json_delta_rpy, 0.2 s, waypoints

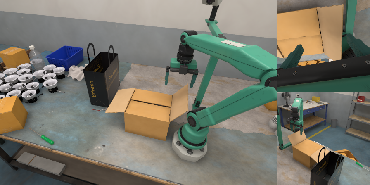R 110 -133 1054, -2 2 -100, -100 -9 1, 110. Camera 167 494 1472, 17 -76 -63, -97 -24 3

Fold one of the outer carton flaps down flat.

{"arm": {"position": {"x": -15.3, "y": -8.8, "z": -6.4}, "rotation": {"roll": -1.2, "pitch": -1.1, "yaw": -5.7}}}
